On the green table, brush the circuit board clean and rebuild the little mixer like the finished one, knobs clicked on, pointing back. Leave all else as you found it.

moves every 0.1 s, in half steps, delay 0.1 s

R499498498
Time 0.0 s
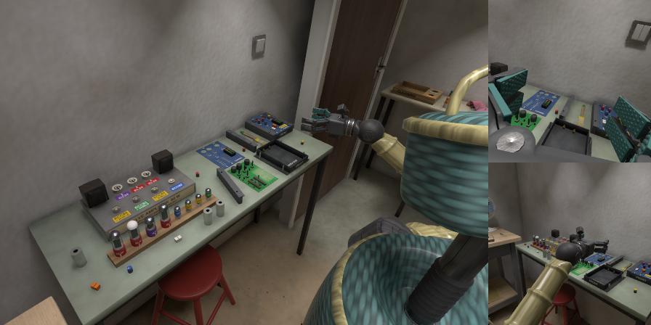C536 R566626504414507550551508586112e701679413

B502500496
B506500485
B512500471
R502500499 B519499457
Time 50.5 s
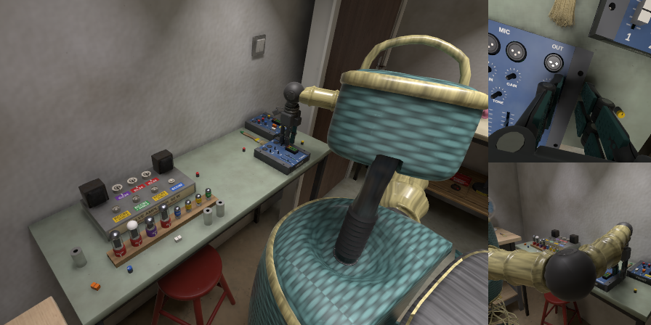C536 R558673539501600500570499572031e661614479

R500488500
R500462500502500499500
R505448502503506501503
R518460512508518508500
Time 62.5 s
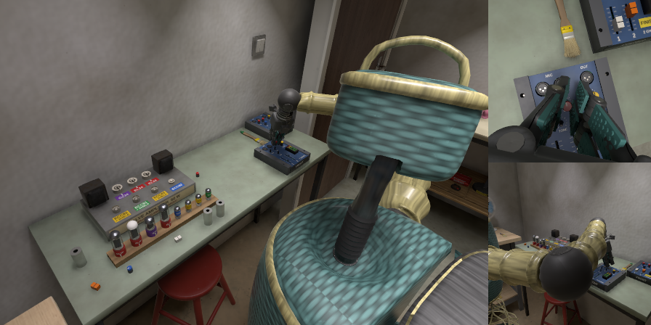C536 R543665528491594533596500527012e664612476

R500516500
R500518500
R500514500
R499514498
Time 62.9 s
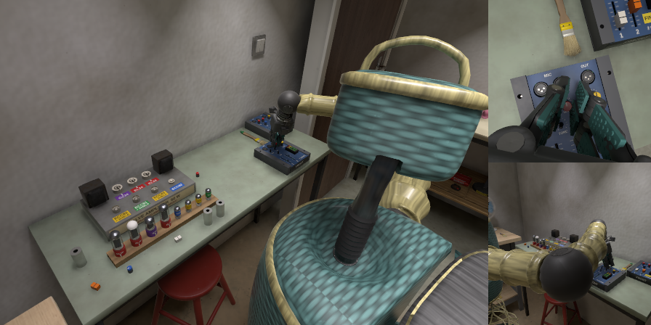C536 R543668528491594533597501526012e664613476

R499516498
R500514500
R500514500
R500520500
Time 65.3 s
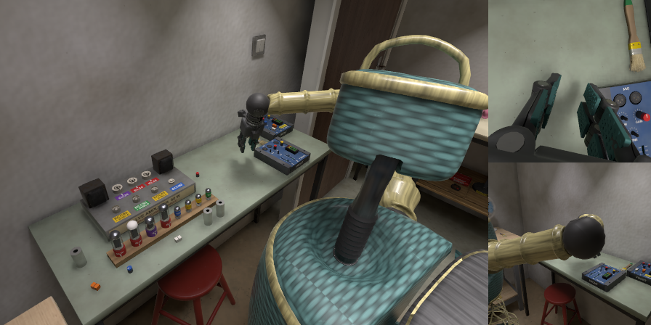C536 R508665511488594531593499538039e637600487

R406514453499490503500
R407512454498490501500
R407512454500490500500
R408514452501490502500
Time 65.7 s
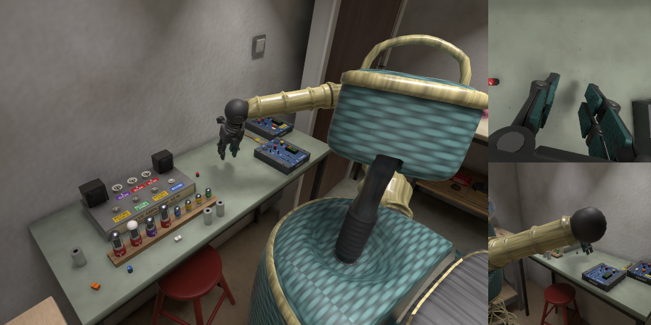C536 R488668501486594530590499544039e618595491

R408512452501490502503e411494509
R412512455500492500500e410498507
R418512459500492500500
R434508467501492502500
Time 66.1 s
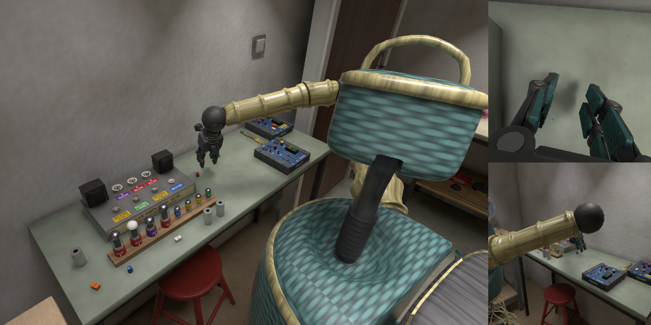C536 R469671492484594529586499550043e597593493

R452506474
R476502489
hold
R502500499500498500500
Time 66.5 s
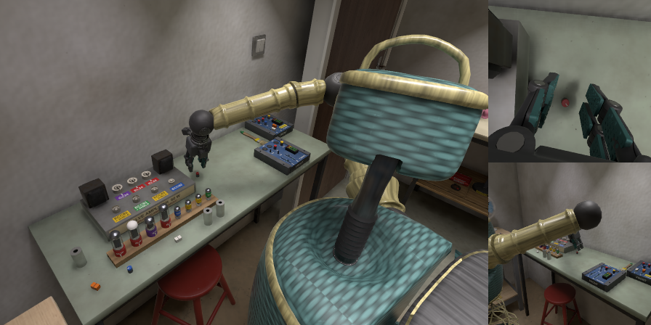C536 R460672487482594529585500553043e586592493

R502500499
hold
R500502500500500500488
R502518499
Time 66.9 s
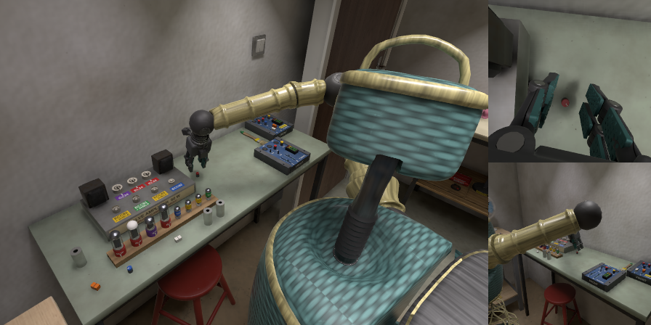C536 R460672487482594529585500553042e586592493

R501536497
R499540498
R499534498
R502518499
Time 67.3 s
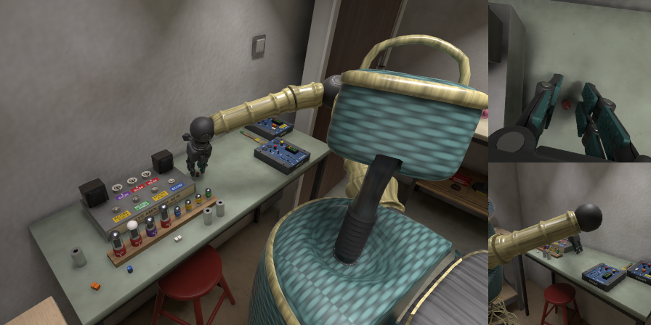C536 R460679487482594529585500553031e585595494

hold
R500500500
R499500498500500500469
hold
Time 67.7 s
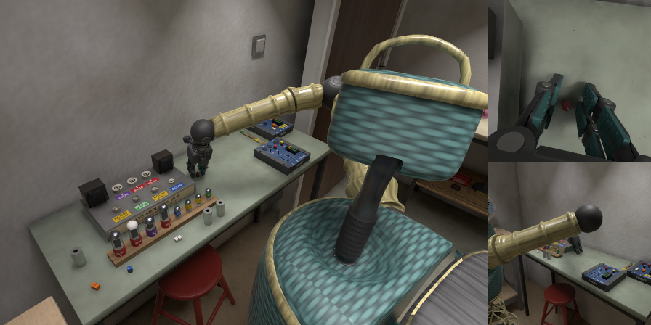C536 R461680487482594529585500553031e585596494

R500498500
hold
hold
hold
R503474501500498500500
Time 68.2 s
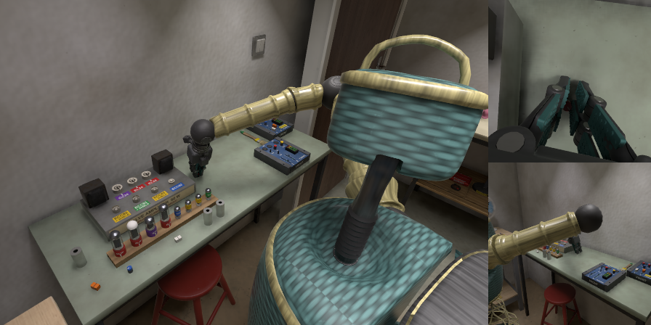C536 R461680487482594529585500553012e585595494

R510448504500488500500e532490498
R539438516500462500500
R568450528500438500500
R581470533498428501500
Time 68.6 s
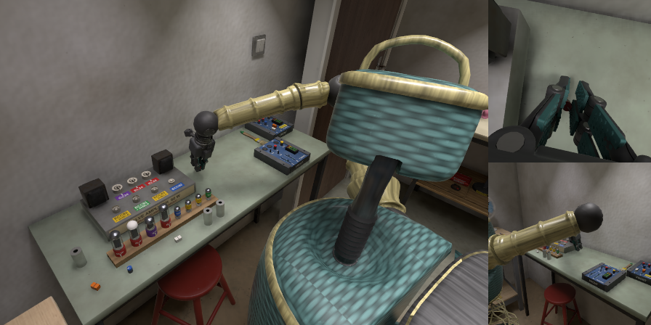C536 R464672489479594527577499564012e593594494

R576488531500428500500
R573496530500428500500
R575496529500428500500e601552492
R576496531500428500500e589554491
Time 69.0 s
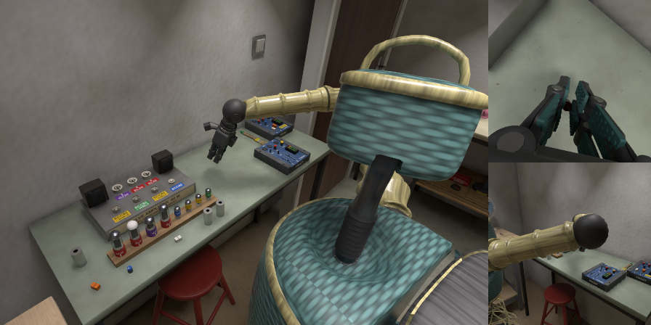C536 R481667495468594511533500595012e619602493

R576498531500426500500e574558491
R575498529500426500500e561552490
R576498531502428499500e554540488
R578496530502426499500
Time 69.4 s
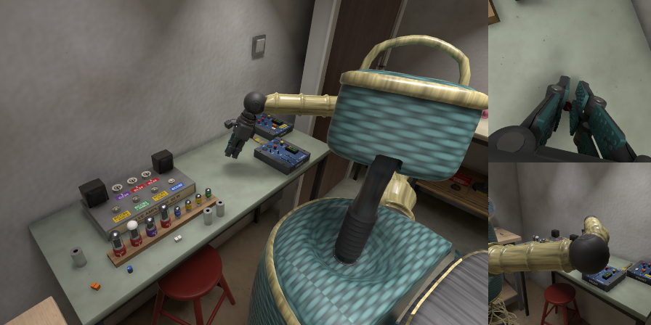C536 R498667502465594493479500598012e637614491

R580496531499424498500
R583498532499420498500
R586496535501418497500
R588496535501416497500
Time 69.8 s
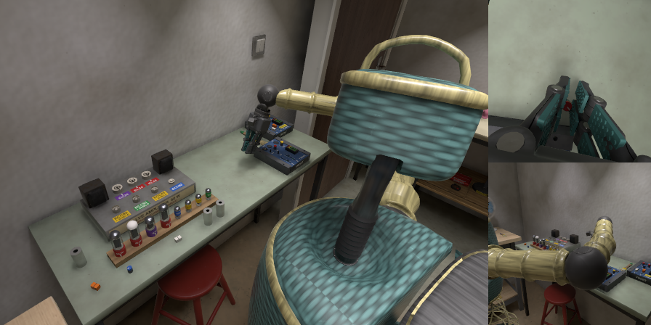C536 R516666509474593475430499571012e645619488

R586496535501418497500
R573498530501430497500
R552498521501448497500
R528498510501470497500e493508505
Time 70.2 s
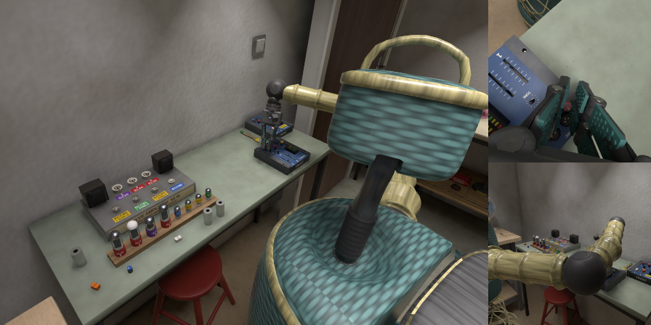C536 R534665516491593465402498521012e648621487

Re493508505
R498500501501498497500
hold
R497500499
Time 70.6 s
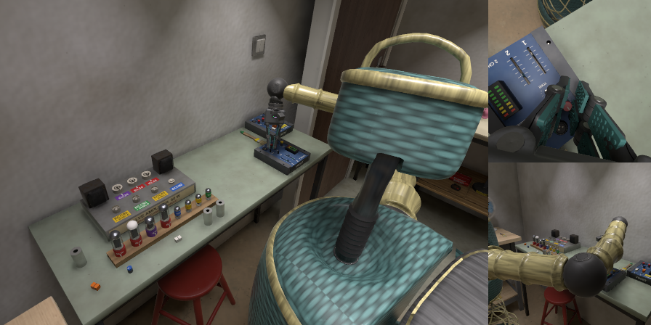C536 R538665518497593465400500508012e648622487

R497506499
R497514499
R498516501
R500516500
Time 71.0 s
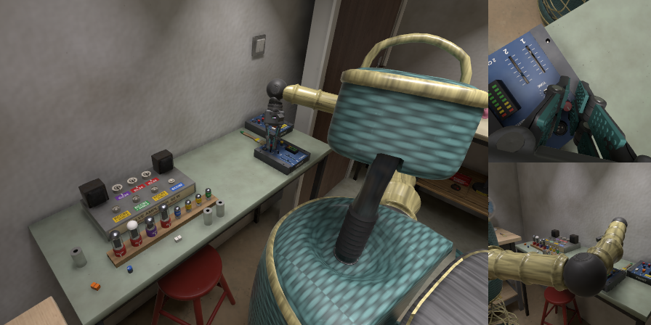C536 R537667518497594465400500508012e648622488

R499514498
R499514498
R499514498
R500512500
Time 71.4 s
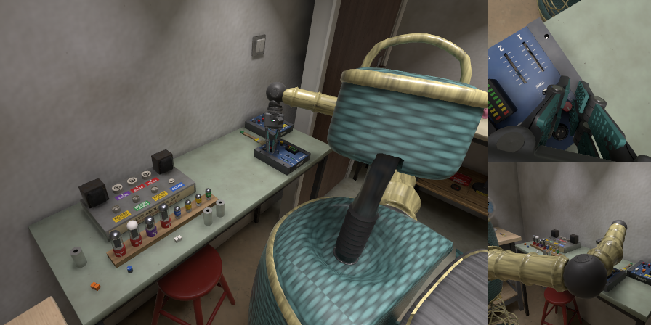C536 R537670518497594465400500508012e648623488

R498518501
R498522501
R498522501
hold
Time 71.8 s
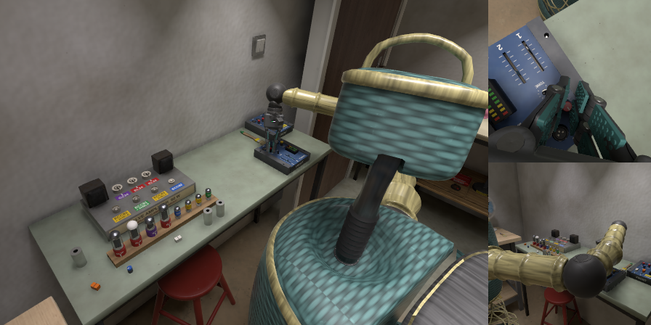C536 R537670518497594465400500508012e648623488

hold
R500512500
R499502498499500498511
R499500498
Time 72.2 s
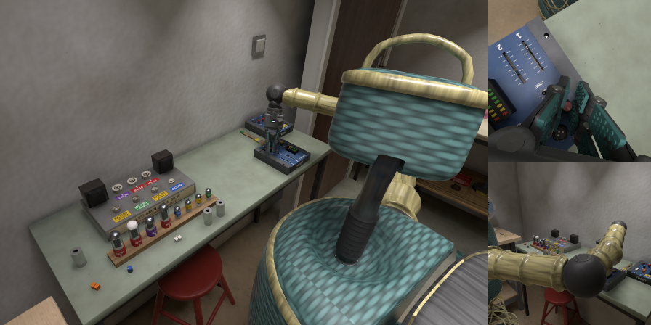C536 R537670518497594465400500508012e648623488

hold
hold
R499494498
R497472499
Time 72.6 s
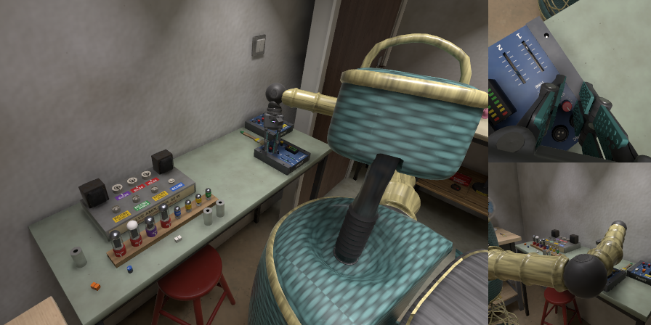C536 R537671518498594465400501508023e648623488

R496446495503502501507
R480430478511508500500
R463428457518512497513
R450434443524516494500
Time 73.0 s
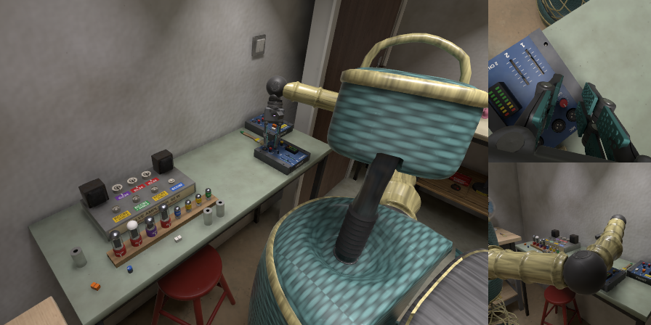C536 R536661516496595468401500511030e647619487

R442442435526520495510
R441446432524520496500
R441448432522520495510e457458507
R441448432517520495500e447458509
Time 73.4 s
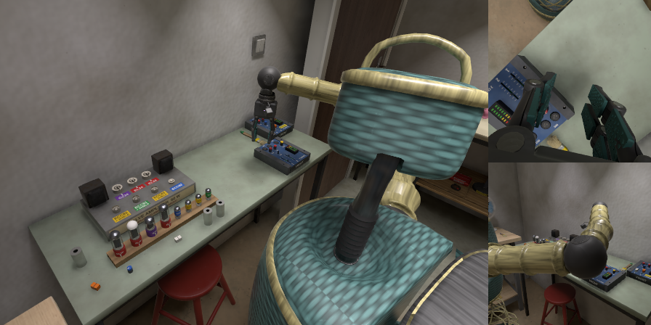C536 R524648503497599487403500524049e642610488

R441446432516520496509
R441446432513520495500
R441448432509520496510
R441448432507520497500
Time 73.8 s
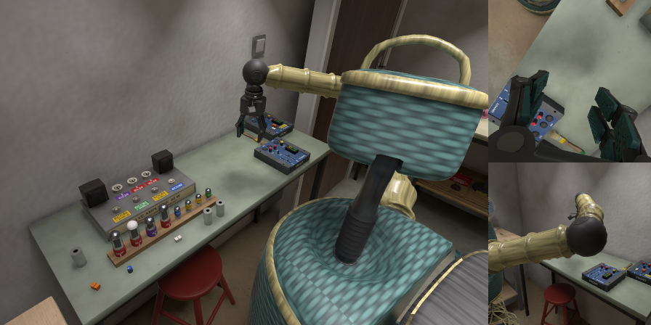C536 R511636488500600500408500539068e630599489

R441448432506520498510
R440448430502520499500e428448493
R441446432500520500510e432452492
R441446432496520502500e434450487
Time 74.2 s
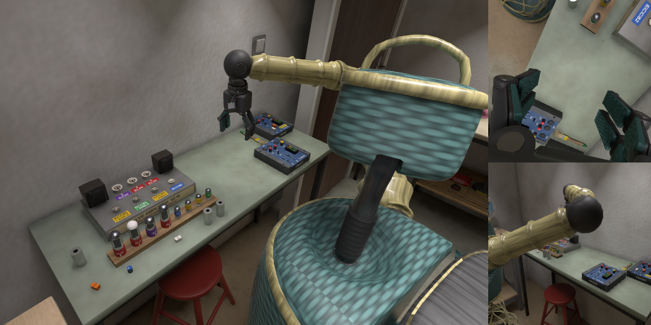C536 R499625473503600505415500553088e615586488

R440446430495520504510e437452483
R440448430493520505500e441458484
R440448430492520508505e445460482
R440448430489520511500
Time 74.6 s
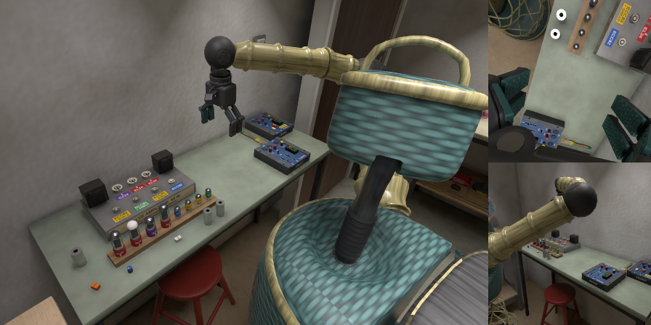C536 R486613459501600502424500565107e600576485

R443448431488520512500
R440446430486520514500
R440448430485520517500
R440446430483520522500
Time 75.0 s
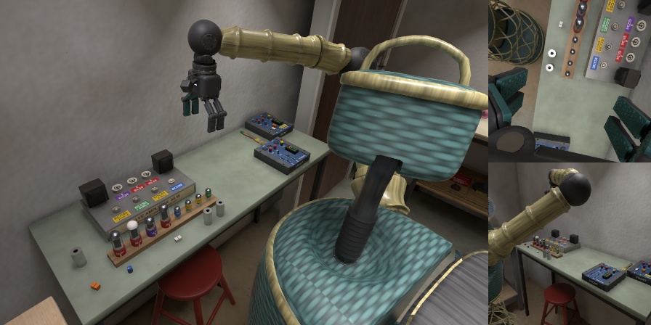C536 R473602443493600494435500576111e590567480

R441446432482518525500
R442448435483518527500
R443450437483518527500
R447454442484518529500
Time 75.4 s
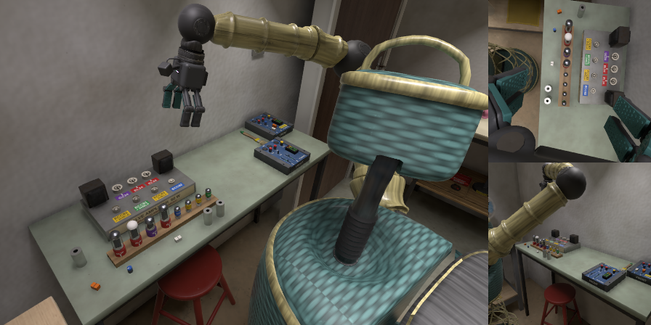C536 R460590428475596485447500585111e584562476

R453458446486516528500
R465466458490512522500
R475476471492508516500
R486488486496504510500
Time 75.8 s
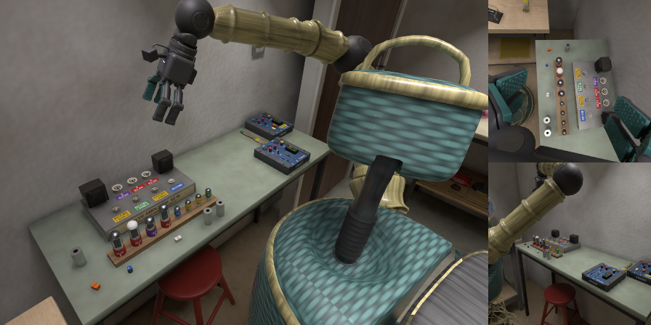C536 R450581417457588480458500591111e582559474

R495496498498500505500
hold
R500500500
R498504496500500500494
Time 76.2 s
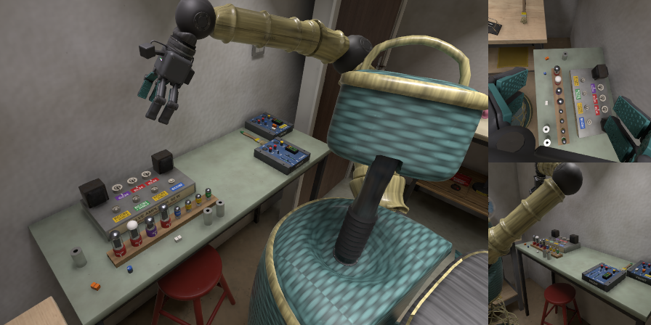C536 R448580415453585479459500591111e583559474

R491520489501506497500
R482542477502510495486
R472562464503514492500e462482481
R466576456504518490488e450476473
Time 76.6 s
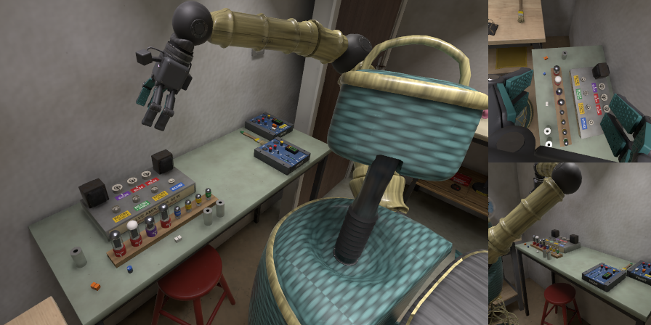C536 R446584413453586481463501593097e580557472

R463582453504520490500e445472467
R463584453504520490488
R463584453502520490500
R465584452501520493489
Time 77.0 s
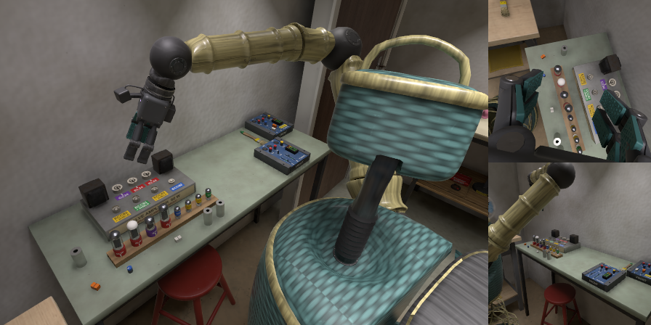C536 R437604402459591491478500598074e565550463

R465586452501522493500
R462584451501522493489
R462584451500520496500
R465584452500520496490
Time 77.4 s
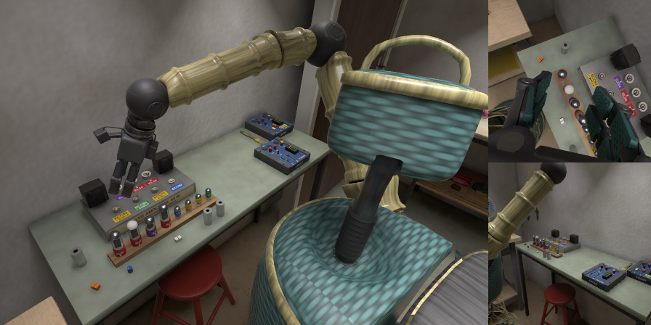C536 R430621393463593497492500600053e553547455

R465584452500520496500
R462584451498520496500
R462586451499520498500
R463584453499520498500
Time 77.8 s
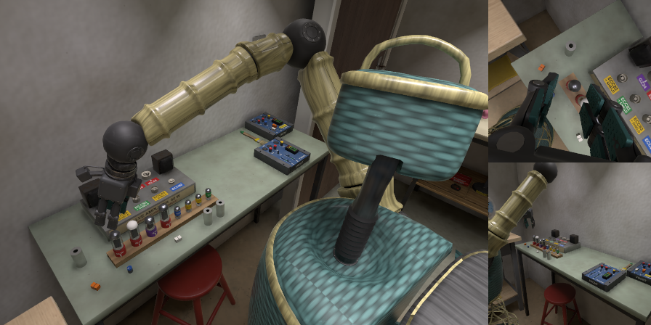C536 R422639382466594502508500600043e536545444

R464584450500520500500
R463584453500520500500
R465582454500520500500e428508422
R466574456501518502500
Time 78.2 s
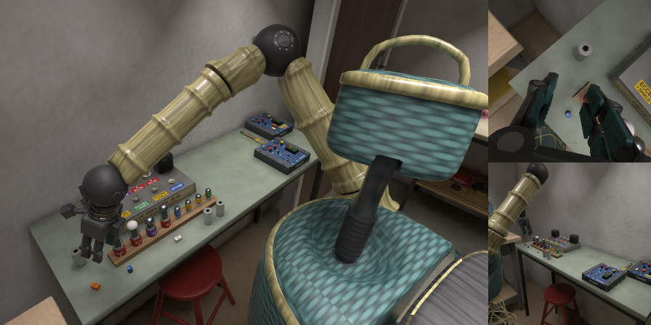C536 R414658372469595508523500597043e519547429

R474560463502514504500
R481542475499512503500e462522472
R491520489e480520498
R497506497e493508503
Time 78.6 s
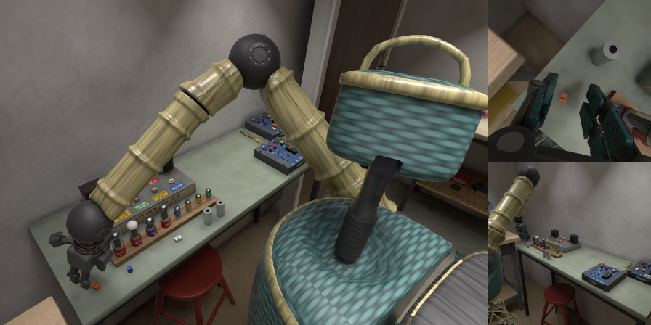C536 R408671364469594512534500594043e507550417

Re499500503
hold
R501504502500500500486
R501516502
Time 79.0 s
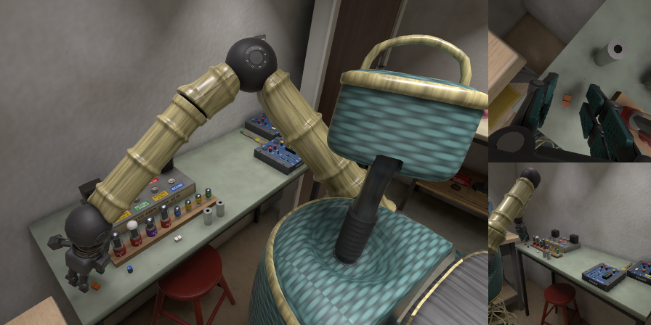C536 R408672364469594511535500594043e506551417

R500530500500500500487e484522509
R497536499e480526510
R498532501e485516500
R500516500e491506495
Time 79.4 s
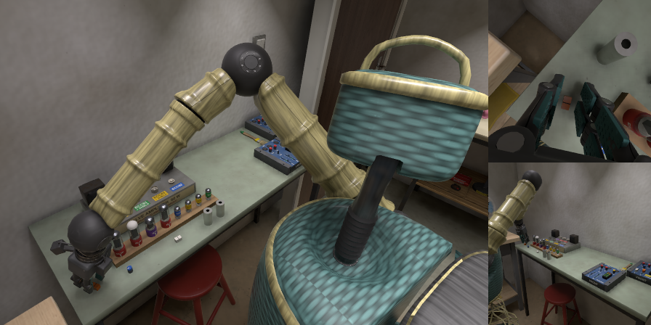C536 R407678364469594511535500594027e503555418

R501504497e497502497
hold
R500500500500500500472
hold
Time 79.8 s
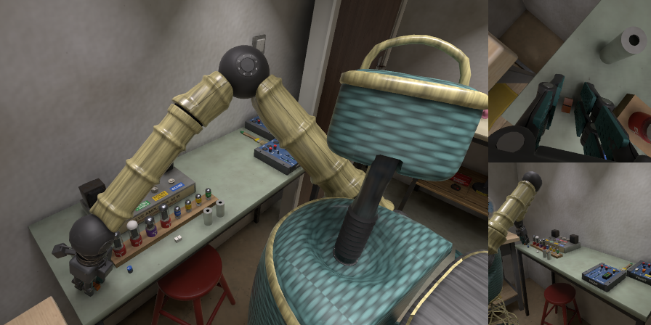C536 R407680364469594511535500594027e502556418

hold
hold
hold
hold
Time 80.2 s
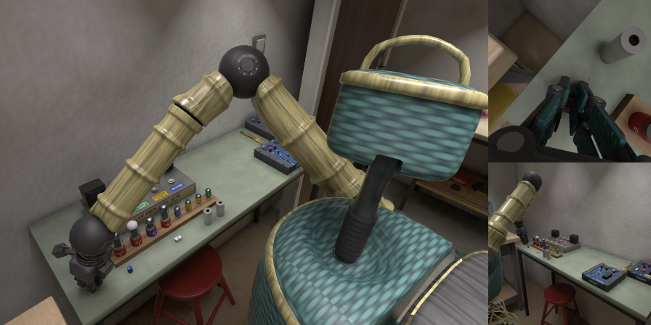C536 R407680364469594511535500594011e502556418

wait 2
R503474501
R506444504
R514418514500502500500
R521410524
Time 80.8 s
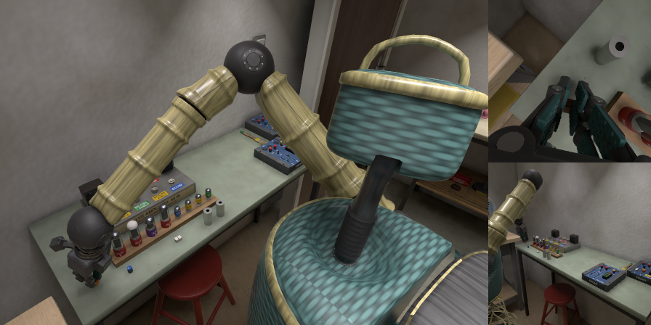C536 R408672365468594512535500594011e505553419

R535416537500504500500
R553430554
R564450564500504500500
R569464571500506500500
